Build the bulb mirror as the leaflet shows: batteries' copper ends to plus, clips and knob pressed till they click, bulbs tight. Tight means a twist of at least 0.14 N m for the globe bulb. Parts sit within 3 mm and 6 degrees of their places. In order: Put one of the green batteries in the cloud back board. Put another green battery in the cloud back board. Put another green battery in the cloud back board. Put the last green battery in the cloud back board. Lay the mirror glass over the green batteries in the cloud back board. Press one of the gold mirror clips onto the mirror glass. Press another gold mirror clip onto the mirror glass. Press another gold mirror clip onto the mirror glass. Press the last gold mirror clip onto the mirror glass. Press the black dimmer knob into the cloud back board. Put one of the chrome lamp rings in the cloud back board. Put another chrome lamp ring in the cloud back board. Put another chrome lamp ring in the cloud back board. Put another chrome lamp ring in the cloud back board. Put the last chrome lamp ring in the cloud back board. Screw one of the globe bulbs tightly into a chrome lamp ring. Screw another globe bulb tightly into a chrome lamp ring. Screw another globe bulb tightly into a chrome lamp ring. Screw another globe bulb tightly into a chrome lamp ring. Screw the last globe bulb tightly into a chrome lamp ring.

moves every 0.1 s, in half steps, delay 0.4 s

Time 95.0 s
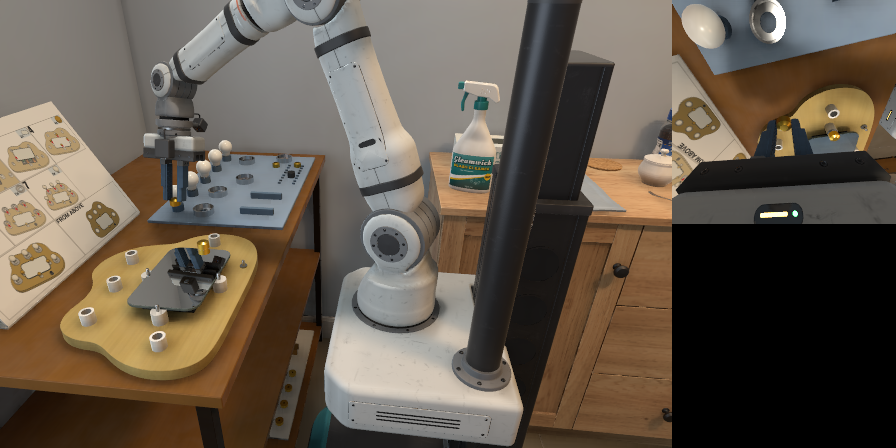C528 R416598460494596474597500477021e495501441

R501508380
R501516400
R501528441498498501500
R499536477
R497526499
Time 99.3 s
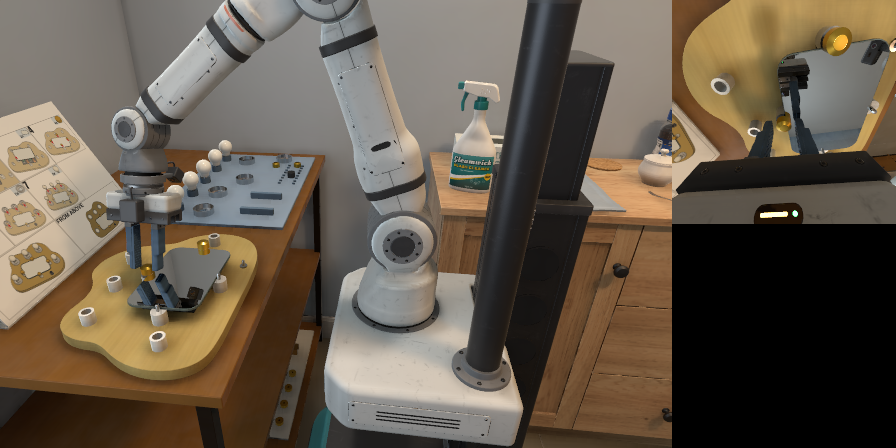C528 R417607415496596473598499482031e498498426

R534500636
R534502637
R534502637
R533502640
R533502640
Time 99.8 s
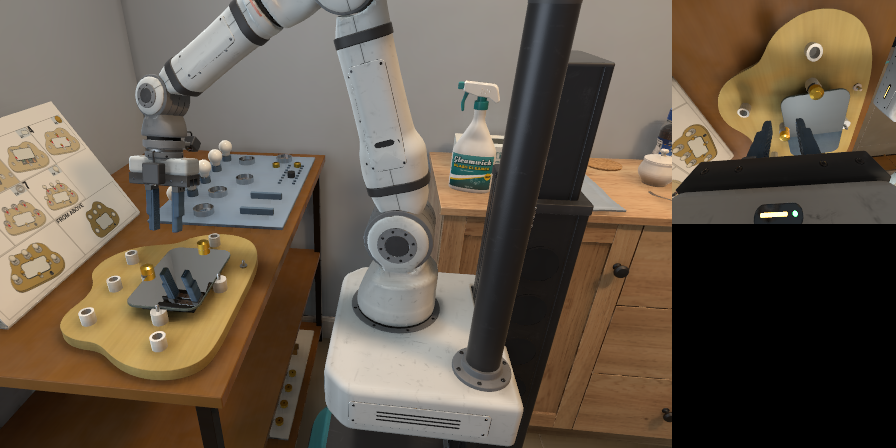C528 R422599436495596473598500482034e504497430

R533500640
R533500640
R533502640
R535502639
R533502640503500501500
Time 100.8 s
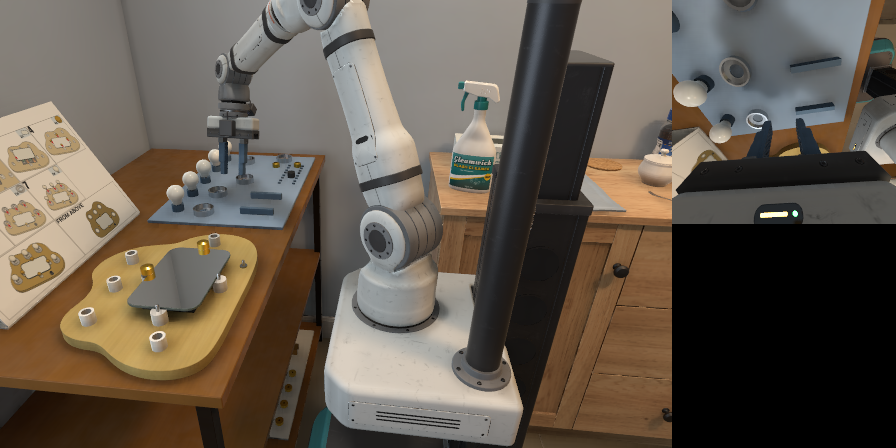C528 R439599506495596473598500482034e499504458

R533502640
R533502640
R531508635
R526538606
R515566572
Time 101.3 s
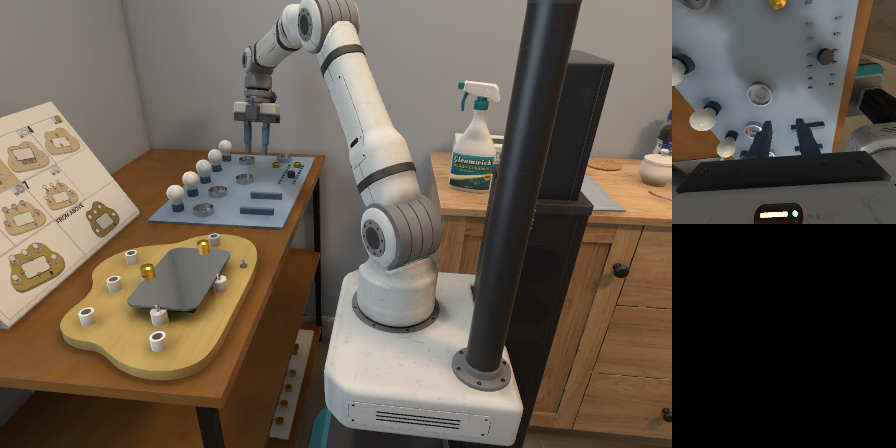C528 R448599541495596472598500481034e496517479

R506570534
R501554513
R500528500
hold
R499502498
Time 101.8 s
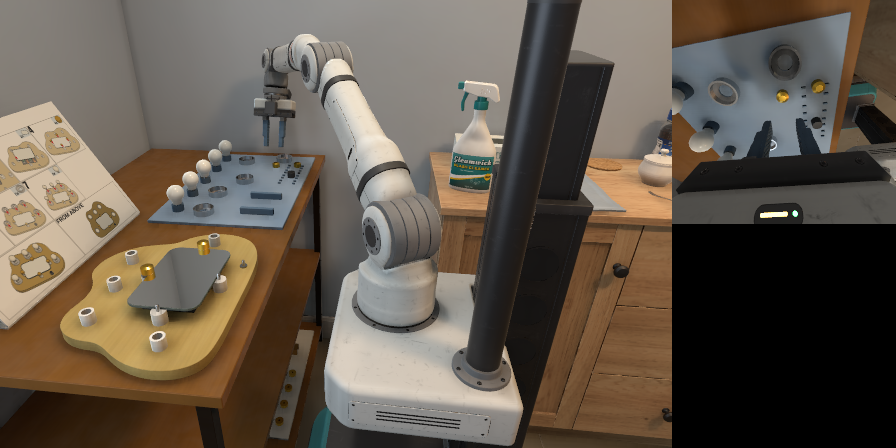C528 R455605570495596472598500481034e495539501

hold
hold
R501510502
R501522502
R501528502
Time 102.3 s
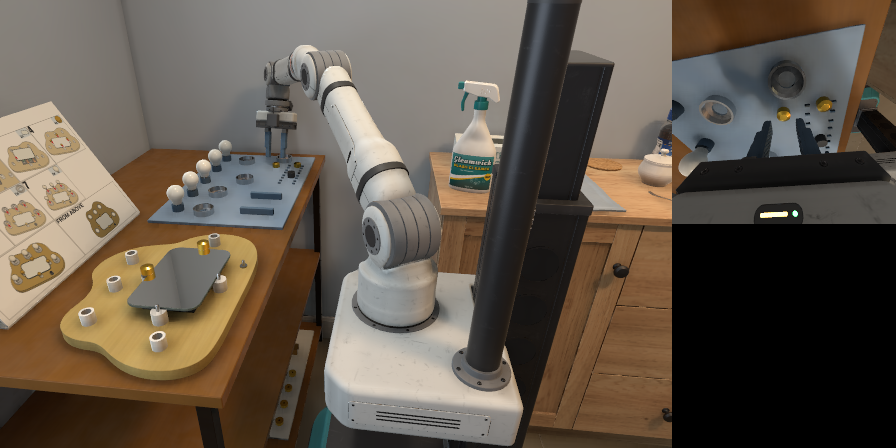C528 R455613572495596473598500481034e494542503

R501522502
R500512500
R500504500
hold
R500498500500500500466
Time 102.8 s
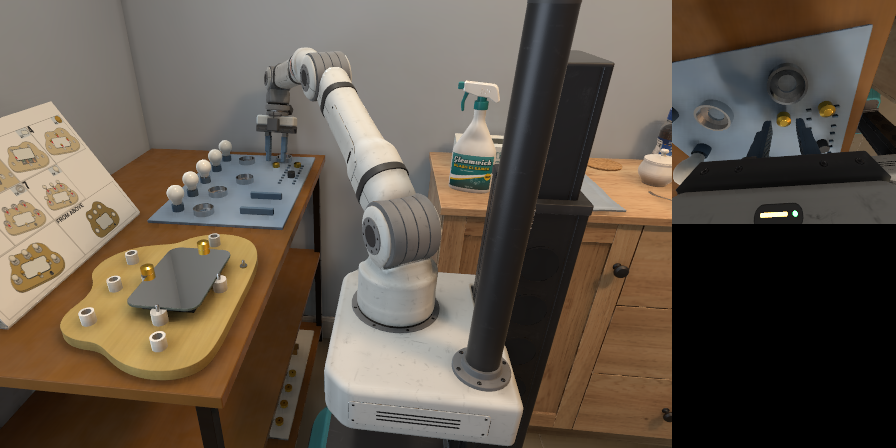C528 R455616572495596473598500481034e494543503

R500500500
hold
hold
hold
hold
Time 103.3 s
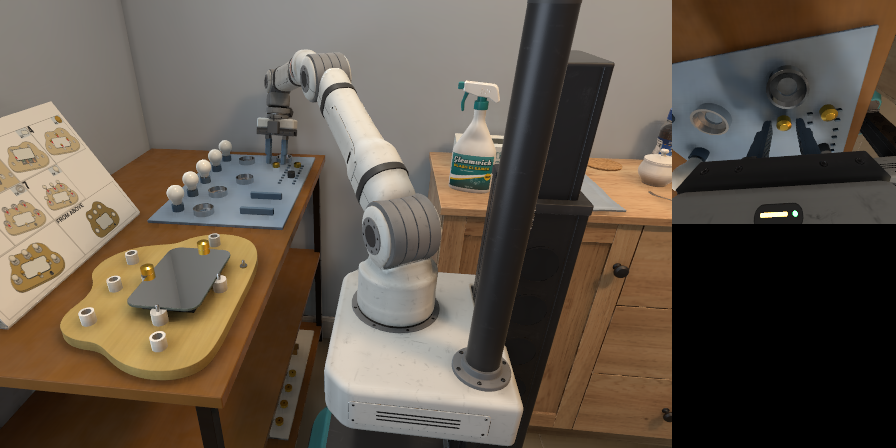C528 R455618572495596473598500481033e494543503

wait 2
R500480500
R500454500
R500420496
R499404483
R497420442500498500500
R496452399
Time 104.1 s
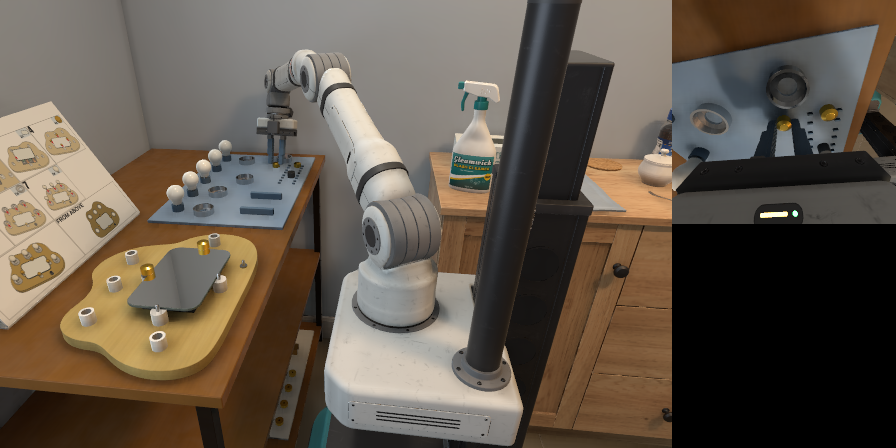C528 R455617572495596473598500481021e494543503

R495480372
R495492365500498500500
R494498363
R494500363
R494500363497498499500
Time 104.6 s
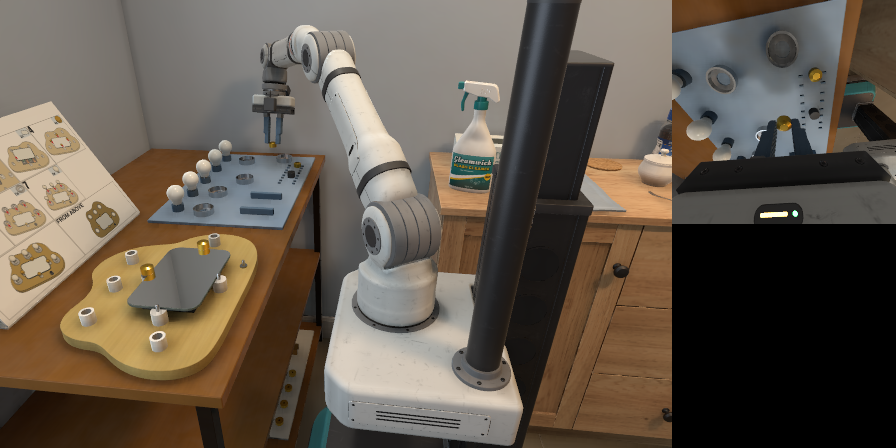C528 R454599561495596473598500482021e496529493

R495500365
R494498363
R495498365500498500500
R495500365
R493500366
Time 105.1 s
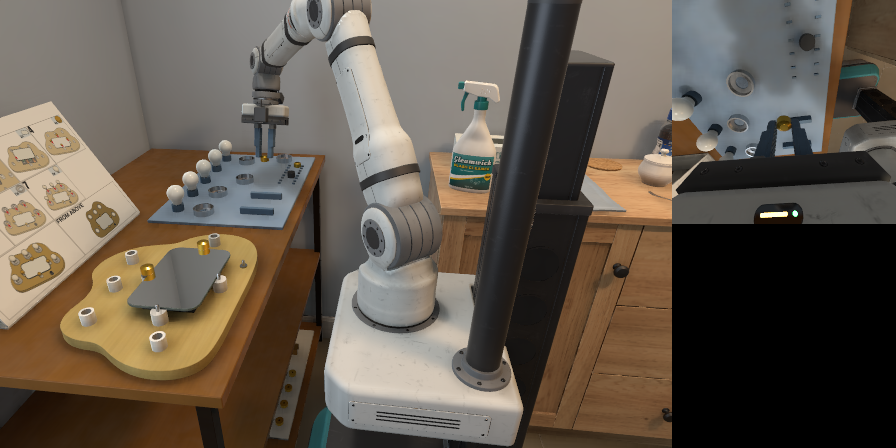C528 R453598527495596473599500483021e501508468

R493500366498498501500
R493500366
R493500366497498499500
R492498364497498499500
R493498366
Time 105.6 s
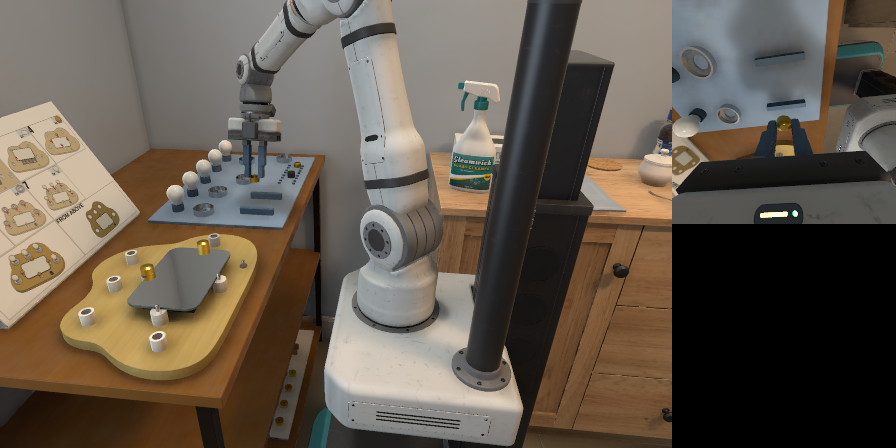C528 R452598493496596474599500485021e509498446

R495498365498498501500
R493498366498498501500
R492498364
R492498364498498501500
R492500369498498501500
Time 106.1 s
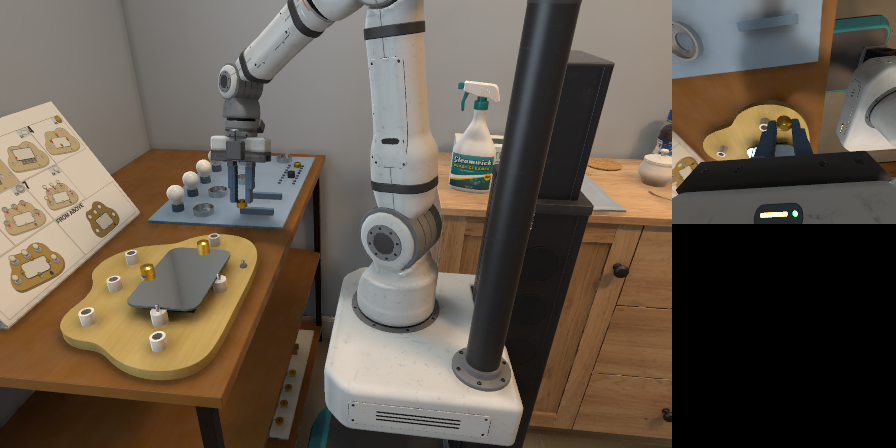C528 R451598459497596473599500487021e520494429

R492508384
R494518403497498499500
R495528441
R496532476
R497524497
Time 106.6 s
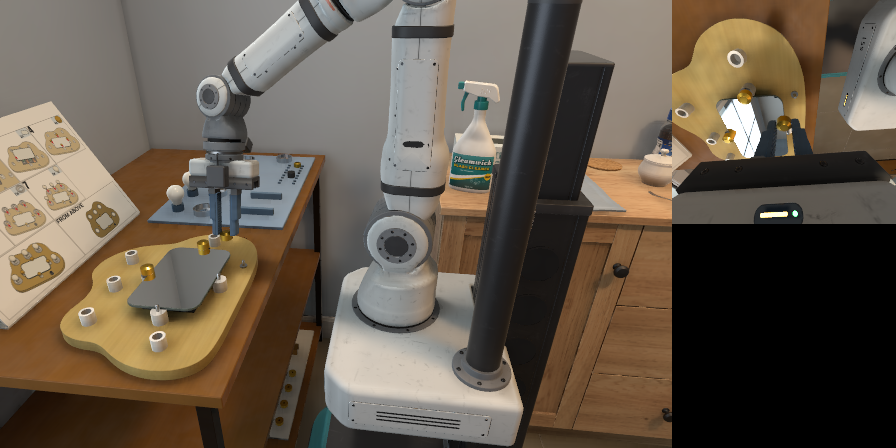C528 R450598424497596474599500489021e531493423

hold
R498500501
hold
hold
R500508500
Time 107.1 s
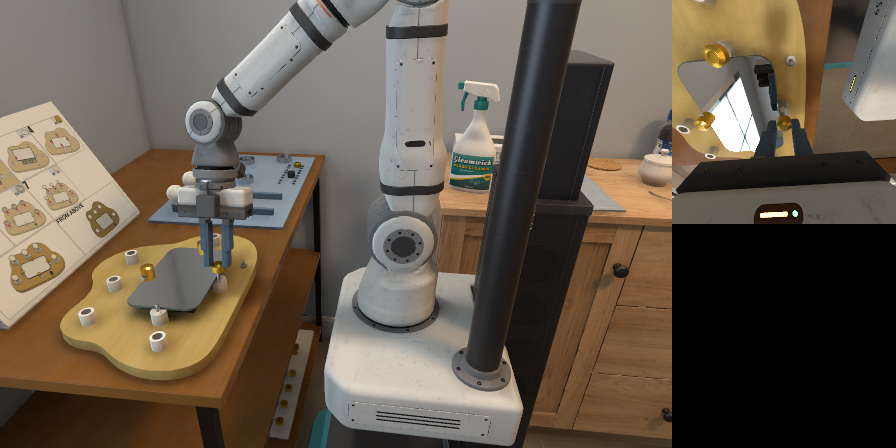C528 R449604411498596473599500490021e527493424

R500516500
R498520501
R500518500
R500518500
R500520500
R500520500
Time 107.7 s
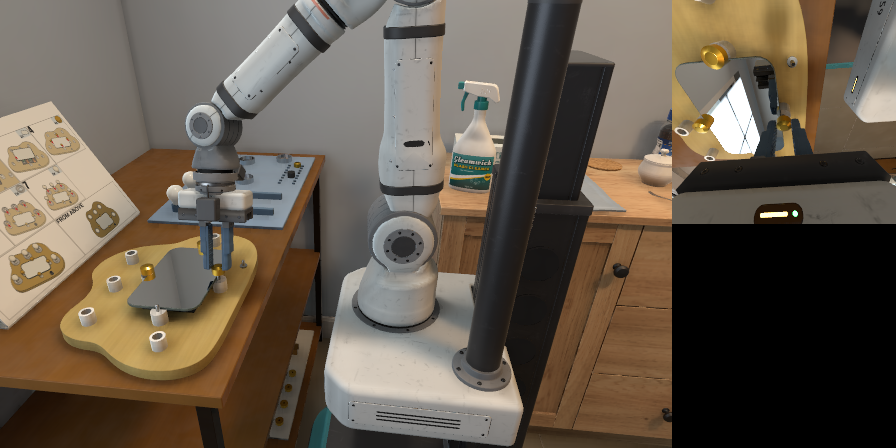C528 R449606411497596473599500490021e526493424

hold
R501510502
R501504502
R501502502
hold
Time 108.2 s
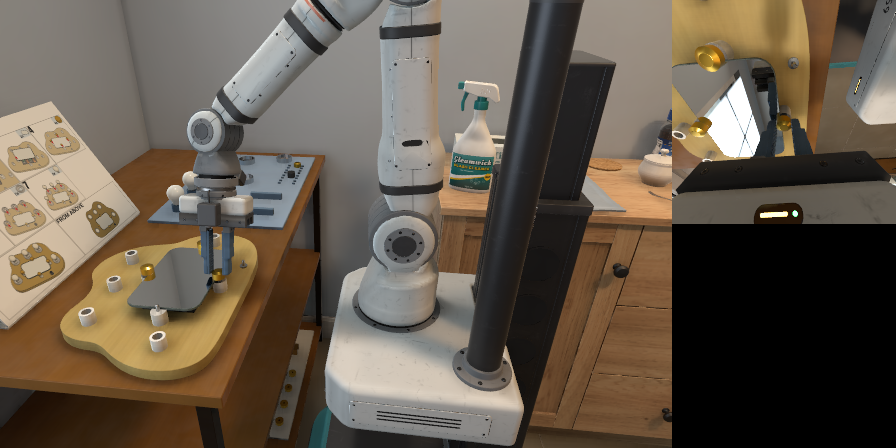C528 R449608411497596472599500490021e524493424

hold
R500500500500500500500
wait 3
R500500500500500500510
hold
R499500503502500499500
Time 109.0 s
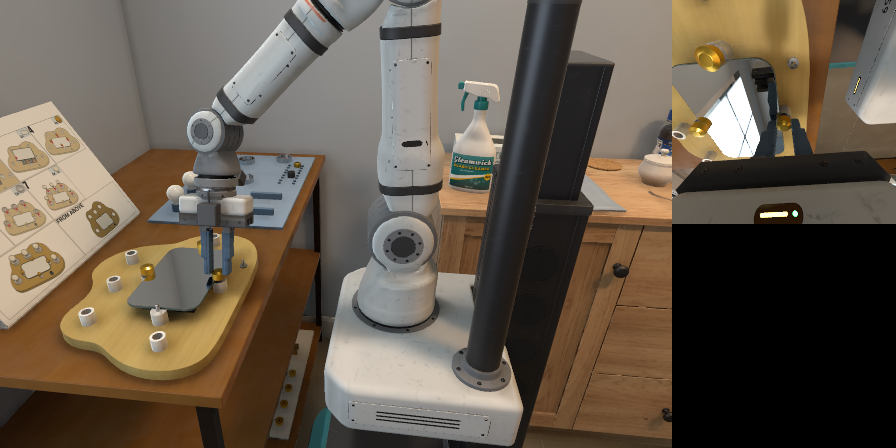C528 R449608411497596472599500490021e525494424

hold
hold
hold
R502476499
R502456506
R506452541500492500500
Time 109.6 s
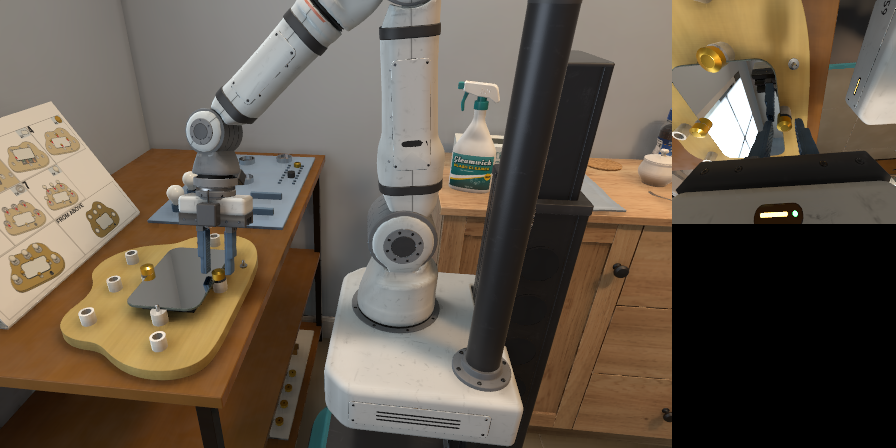C528 R449608411497596473599500490031e524494424

R511466582500482500503
R515482617500472500500
R519492633500468500500
R521500641500468500500
R521502641500468500500
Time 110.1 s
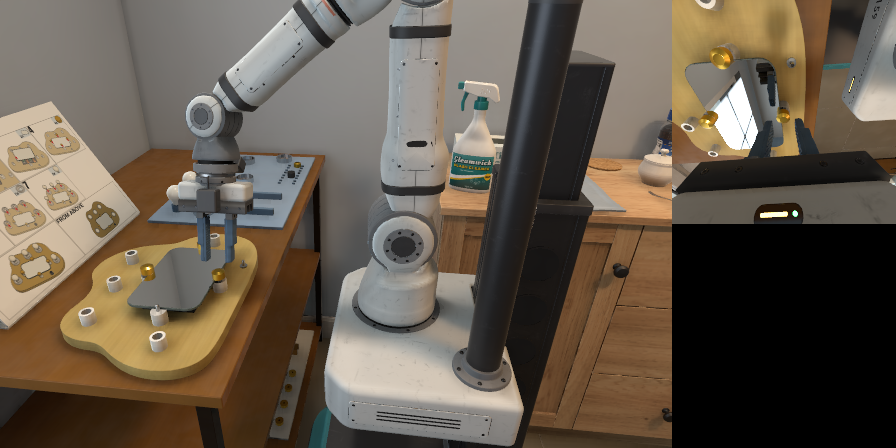C528 R450601414498596473600500491031e529493424

R521502641502468499500
R520502644502466499500
R520502644503466501500
R522502645503466501500
R522500643502468499500
